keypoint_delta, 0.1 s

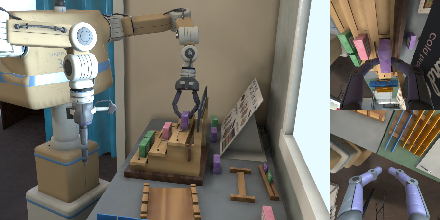R -205 402 856, 1 100 -5, 23 -5 -97, 14, tips 0 -16 146, 0 15 147. L 87 433 1296, -5 97 -26, 98 0 -19, 20, tips 0 19 145, 0 -17 146. Base. Camera 638, 1 30 95, 100 -2 0

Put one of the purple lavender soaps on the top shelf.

R500500500501500496499500504t500500501i500500500 L500504500486500503515500498t500483493i500526488 B500500500
